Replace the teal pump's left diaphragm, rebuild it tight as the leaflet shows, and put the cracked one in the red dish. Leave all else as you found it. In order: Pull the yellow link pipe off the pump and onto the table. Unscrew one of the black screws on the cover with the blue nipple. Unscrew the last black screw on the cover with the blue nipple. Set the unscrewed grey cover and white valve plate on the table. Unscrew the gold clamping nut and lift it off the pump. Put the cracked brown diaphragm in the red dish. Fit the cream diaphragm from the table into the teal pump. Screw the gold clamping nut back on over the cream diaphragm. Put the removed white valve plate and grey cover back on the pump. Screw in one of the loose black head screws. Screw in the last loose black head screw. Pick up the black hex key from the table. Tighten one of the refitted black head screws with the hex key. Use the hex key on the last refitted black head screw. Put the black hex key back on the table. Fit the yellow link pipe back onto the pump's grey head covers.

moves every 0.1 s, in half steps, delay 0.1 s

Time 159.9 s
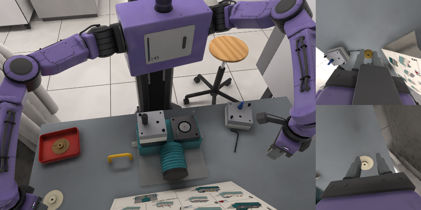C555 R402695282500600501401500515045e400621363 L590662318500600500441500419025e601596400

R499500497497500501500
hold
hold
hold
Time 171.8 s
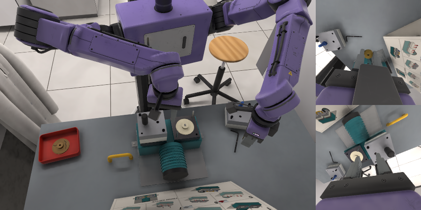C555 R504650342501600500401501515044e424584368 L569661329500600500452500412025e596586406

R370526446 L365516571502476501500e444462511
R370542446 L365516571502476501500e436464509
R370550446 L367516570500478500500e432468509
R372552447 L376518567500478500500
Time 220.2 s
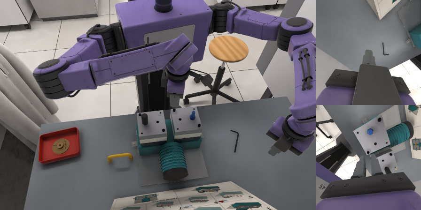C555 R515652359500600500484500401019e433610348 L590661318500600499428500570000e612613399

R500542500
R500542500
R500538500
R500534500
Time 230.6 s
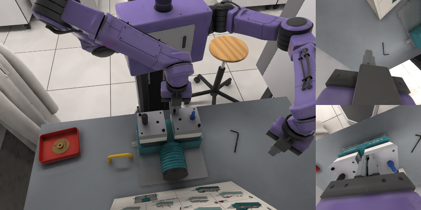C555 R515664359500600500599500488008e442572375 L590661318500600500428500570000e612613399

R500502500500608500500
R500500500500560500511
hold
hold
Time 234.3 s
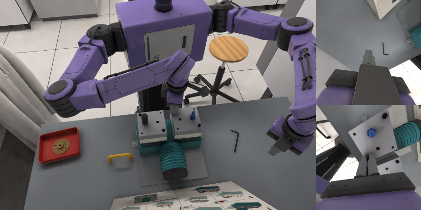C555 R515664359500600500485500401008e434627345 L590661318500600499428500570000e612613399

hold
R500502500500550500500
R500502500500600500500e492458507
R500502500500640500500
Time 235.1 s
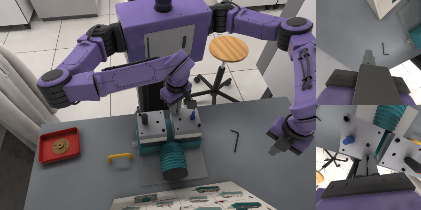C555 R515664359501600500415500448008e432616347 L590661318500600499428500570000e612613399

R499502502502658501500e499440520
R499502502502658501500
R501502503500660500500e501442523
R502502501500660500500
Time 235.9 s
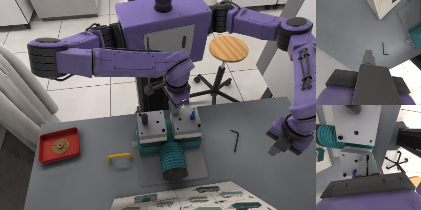C555 R515664359500600499468501595008e432595355 L590661318500600499428500570000e612613399

R502502501503660499500
R502502501500660500500e519438544
R502502501500658500500
R502502501500658500500e527438555
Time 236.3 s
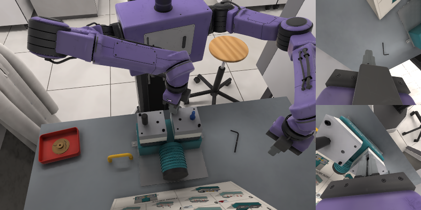C555 R515664359500600500554500584008e435585362 L590661318500600499428500570000e612613399

R500502500500658500500
R500502500500660500500e538440565
R500502500500660500500
R500502500500660500500e545448572
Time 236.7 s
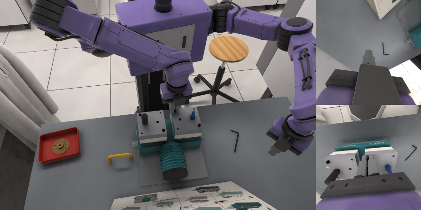C555 R515664359500600500599500511008e440575372 L590661318500600500428500570000e612613399

R500502500500650500500
R500502500500610500500
R500502500500562500511
hold
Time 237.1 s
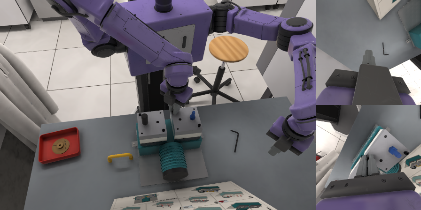C555 R515664359500600500575500434008e447567383 L590661318500600500428500570000e612613399

hold
hold
R500500500
hold
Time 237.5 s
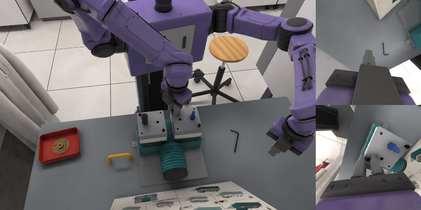C555 R515665359500600500567500426019e448566385 L590661318500600499428500570000e612613399

hold
hold
R500500500500450500500
R500500500500400500500e463530446
R500500500500360500500
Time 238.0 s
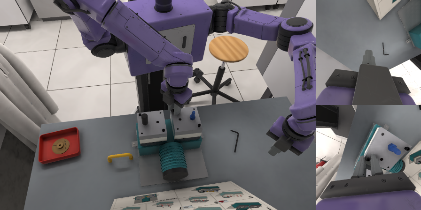C555 R515665359500600500576500435019e448567384 L590661318500600499428500570000e612613399

R498500499500346500500e451556422
R499500497500342500500
R500500500498342499500e459564428
R501500498498342499500
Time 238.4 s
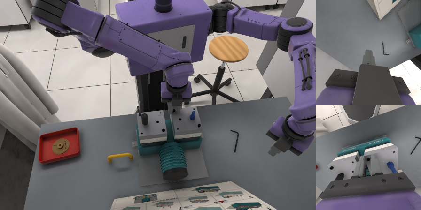C555 R515665359500600500599500515019e440574372 L590661318500600499428500570000e612613399

R500500500500342500500e471566439
R500500500500342500500
R500500500500342500500e479568450
R500500500500342500500
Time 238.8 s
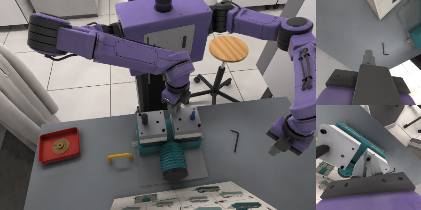C555 R515665359500600500550500586019e435585362 L590661318500600499428500570000e612613399

R500500500497342501500e486568458
R500500500497342501500
R500500500498342499500e492568464
R500500500500342500500
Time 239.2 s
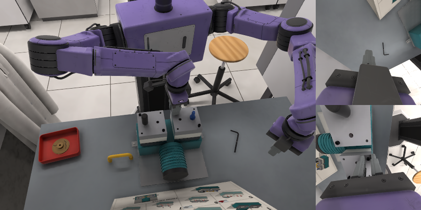C555 R515665359500600500464500593019e433596355 L590661318500600499428500570000e612613399

R498500499500340500500e495564470
R500500500499340502500
R500500500499340502500e500564475
R500500500498342499500
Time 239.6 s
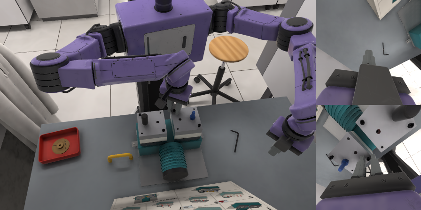C555 R515665359500600500405500530019e432606350 L590661318500600499428500570000e612613399

R500502500500342500500e504568480
R500502500500342500500
R500502500500342500500e508566484
R500500500498342499500
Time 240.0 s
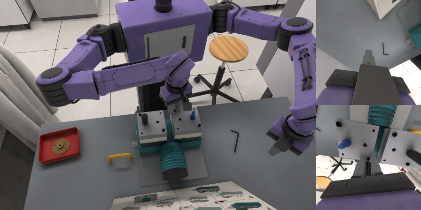C555 R515665359500600500417500444019e432616347 L590661318500600499428500570000e612613399

R500500500498350499500e510564490
R500500500498390499500
R500500500500438500481
hold
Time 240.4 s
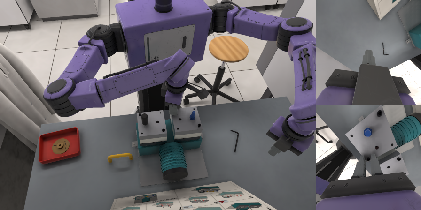C555 R515665359501600500479500402016e434626345 L590662318500600499428500570000e612613399

hold
hold
hold
hold
R500500500500550500500
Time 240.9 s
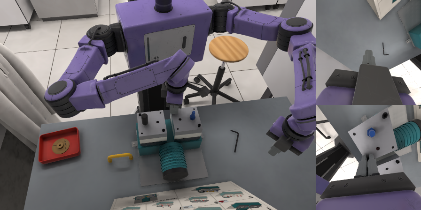C555 R515665359501600500484500401008e434627345 L590661318500600499428500570000e612613399

R500500500500600500500e494458506
R500500500500640500500
R500500500502654501500e492440511
R500500500502658501500
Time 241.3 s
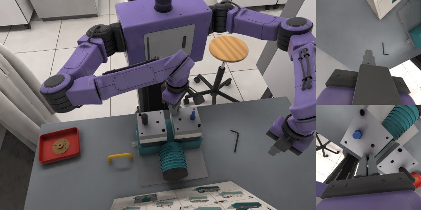C555 R515665359501600500436500423008e433622346 L590661318500600499428500570000e612613399

R500500500502658501500e494442515
R500500500500658500500
R500500500500658500500
R500500500500660500500e499438522
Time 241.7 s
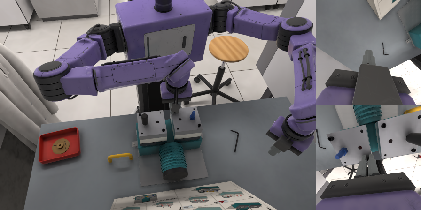C555 R515665359500600500400500501008e432612348 L590661318500600499428500570000e612613399

R500500500500660500500
R500500500500660500500e502442526
R500500500500658500500
R500500500500658500500e508440532
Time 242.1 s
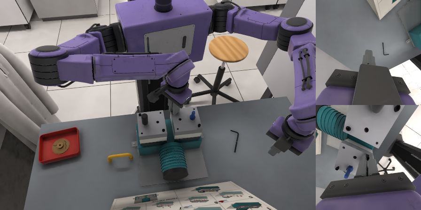C555 R515665359500600500439500579008e432601352 L590661318500600499428500570000e612613399

R500500500500658500500
R502500501501660498500e513438539
R502502501501660498500
R500502500501660498500e517436548
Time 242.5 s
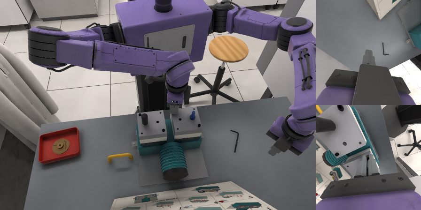C555 R515665359500600500523500597008e433591358 L590661318500600499428500570000e612613399

R500502500500658500500
R500502500502658501500e528438554
R500502500502658501500
R500502500500660500500e537442563
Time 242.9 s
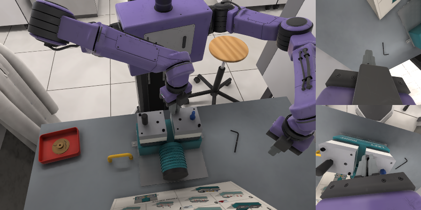C555 R515665359500600500590500543008e437580366 L590661318500600499428500570000e612613399

R500502500500660500500
R500502500500658500500e545448572
R500502500500650500500
R500502500500608500500
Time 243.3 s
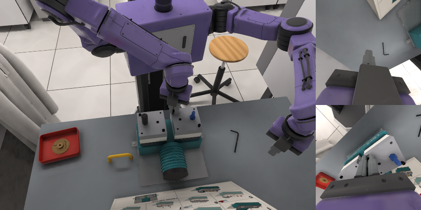C555 R515665359501600500590500456008e443571377 L590661318500600500428500570000e612613399

R500502500499562502511
hold
hold
hold
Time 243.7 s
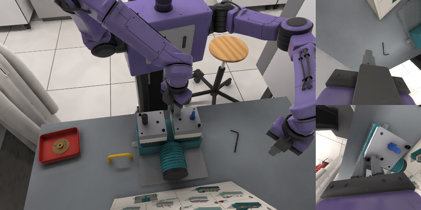C555 R515665359500600500567500426019e448566384 L590661318500600500428500570000e612613399

R500498500
hold
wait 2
R500500500500450500500e476516469
R499500502500400500500
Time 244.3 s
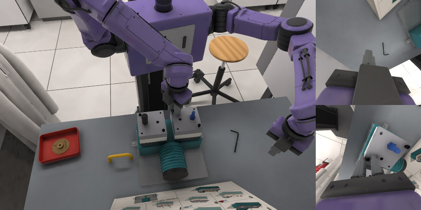C555 R515665359500600500568500427019e448566385 L590661318500600499428500570000e612613399

R499500502500360500500e449548425
R498500499500346500500
R501500498500342500500e456560426
R501500498500342500500
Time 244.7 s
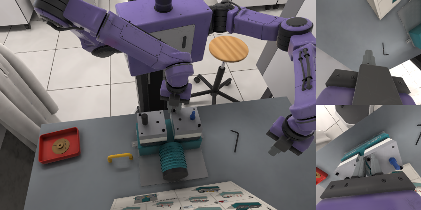C555 R515665359500600500600500492019e442572375 L590661318500600499428500570000e612613399

R501500498500342500500e467566435
R500500500500342500500
R498500499500342500500e476568444
R500500500500342500500
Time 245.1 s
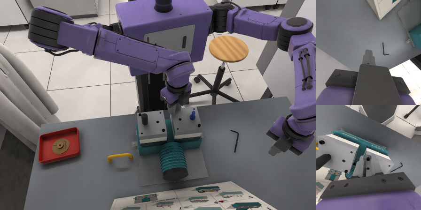C555 R515665359500600500568500573019e436582364 L590661318500600499428500570000e612613399

R500500500500342500500e482568454
R500500500498342499500
R500500500498342499500e489566462
R500500500498342499500
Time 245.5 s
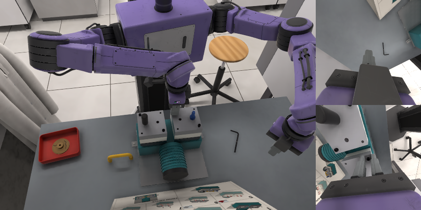C555 R515665359501600500486500599019e433593356 L590662318500600499428500570000e612613399

R500500500499342502500e493566467
R500502500499340502500
R500502500499340502500
R500500500500340500500e499562477
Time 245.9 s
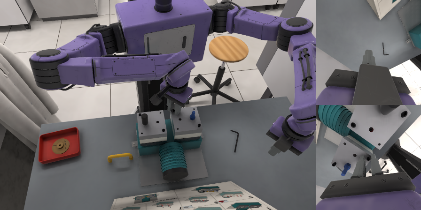C555 R515665359500600500414500551019e432604351 L590662318500600499428500570000e612613399

R500500500500342500500
R500500500500342500500e504568480
R500500500498342499500
R500500500500342500500e508566484
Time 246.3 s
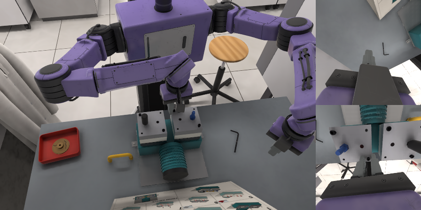C555 R515665359500600500407500464019e432613348 L590661318500600499428500570000e612613399

R500500500500342500500
R500502500500348500500e508564489
R500502500500390500500
R500502500500438500481
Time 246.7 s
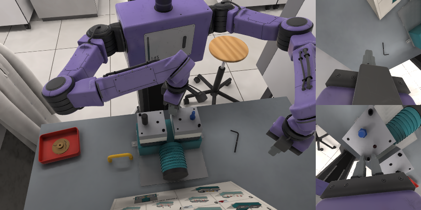C555 R515665359500600500467500405019e434624345 L590661318500600499428500570000e612613399

hold
R500500500
hold
hold
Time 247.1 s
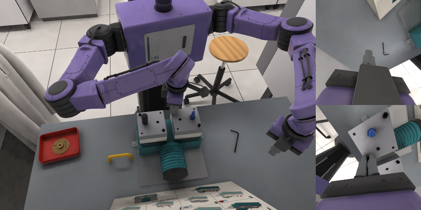C555 R515665359500600500485500401008e434627345 L590661318500600499428500570000e612613399

hold
R500500500500550500500
R500500500500600500500e490460506
R500500500500640500500
R500500500500654500500e489440512
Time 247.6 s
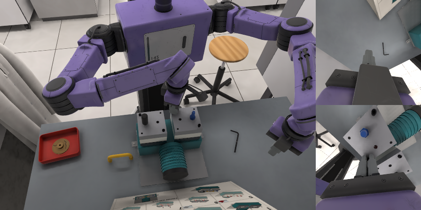C555 R515665359500600500455500411008e434624345 L590661318500600499428500570000e612613399

R500500500500658500500
R500500500500658500500e496440516
R500500500500658500500
R500500500500658500500e497442519
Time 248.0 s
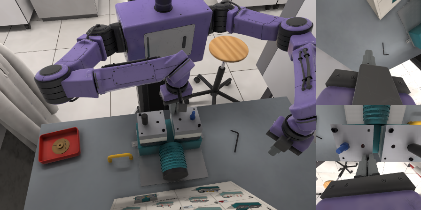C555 R515665359500600500402500479008e432614347 L590661318500600499428500570000e612613399

R500500500500660500500
R500500500500660500500e501440523
R500500500502660501500
R500500500501658498500e505440530
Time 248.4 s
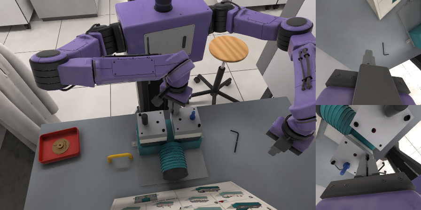C555 R515665359500600500423501563008e432604351 L590661318500600499428500570000e612613399

R502500501501658498500
R502500501500658500500e512440533
R502500501500660500500
R502500501502660501500e515438540
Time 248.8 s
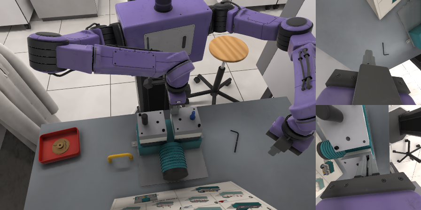C555 R515665359500600500501500600008e433594356 L590661318500600500428500570000e612613399

R502500501501660498500
R500500500501658498500e521438550
R500500500500658500500
R500500500500658500500e530440559
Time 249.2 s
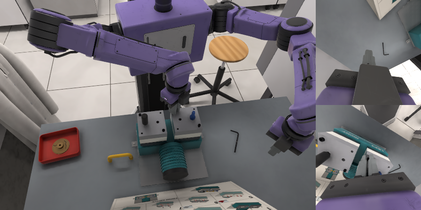C555 R515665359500600500579500562008e436583363 L590661318500600500428500570000e612613399

R500500500500660500500
R500500500500660500500e540444569
R500500500500660500500
R500500500500650500500e547452573
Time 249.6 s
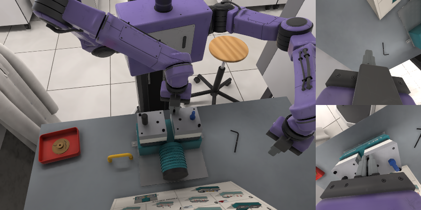C555 R515665359500600500597500477008e441573374 L590661318500600500428500570000e612613399

R500500500500608500500
R500500500500560500511
hold
hold
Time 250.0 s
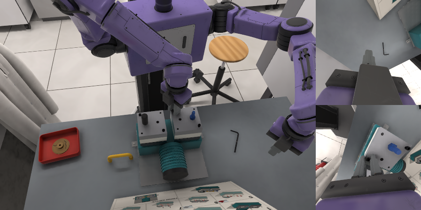C555 R515665359501600500568500427019e447567383 L590661318500600499428500570000e612613399

hold
hold
hold
R500500500500450500500
R500500500500400500500e467530448
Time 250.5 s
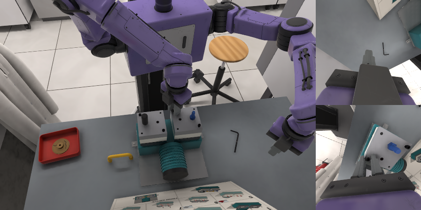C555 R515665359501600500568500427019e447567384 L590661318500600499428500570000e612613399

R500500500500360500500
R499500497498348499500e455556424
R499500497498344499500
R500500500498342499500e460566431
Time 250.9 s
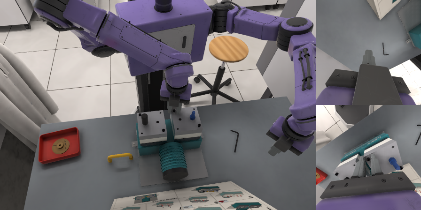C555 R515665359501600500600499492019e442572374 L590661318500600499428500570000e612613399

R500500500499342502500
R500500500499342502500e473568440
R500500500499342502500
R500500500500342500500e479568450
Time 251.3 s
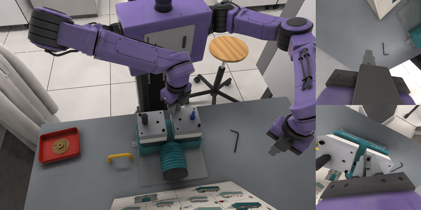C555 R515665359500600500568500573019e436583364 L590661318500600499428500570000e612613399

R500500500500342500500
R500500500500342500500e484568458
R500500500498340499500
R500502500500340500500e492566464
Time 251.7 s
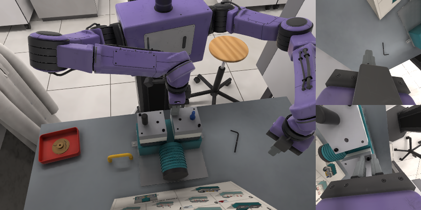C555 R515665359500600500486500599019e433593356 L590661318500600499428500570000e612613399

R498502499500340500500
R500500500500342500500e497564471
R500500500498342499500
R500500500498342499500e499566477
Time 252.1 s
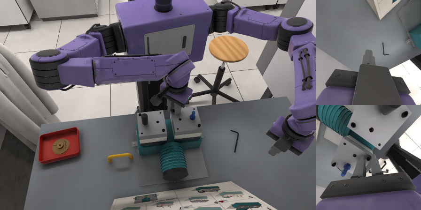C555 R515665359500600500414500550019e432604351 L590661318500600499428500570000e612613399

R500500500498342499500
R500500500499342502500e506564480
R500500500499342502500
R500500500500340500500e510564485
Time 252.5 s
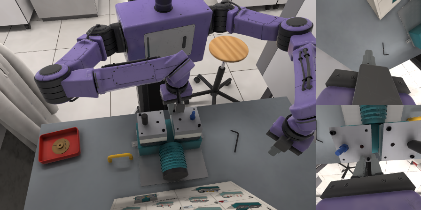C555 R515665359500600500407500464019e432614347 L590661318500600499428500570000e612613399

R500502500500340500500
R500502500498350499500e510564490
R500502500498392499500
R500500500500440500481
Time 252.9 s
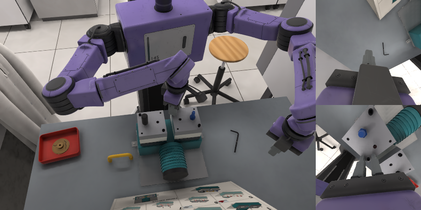C555 R515665359500600500467500405019e434624345 L590661318500600499428500570000e612613399

R500500500500476500500
hold
hold
hold
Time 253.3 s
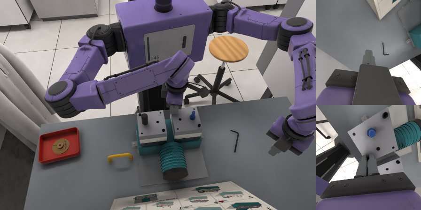C555 R515665359500600500484500401008e434627345 L590661318500600499428500570000e612613399

hold
R500500500500550500500
R500500500500600500500e493462505
R500500500500640500500
R500500500500654500500e492440511
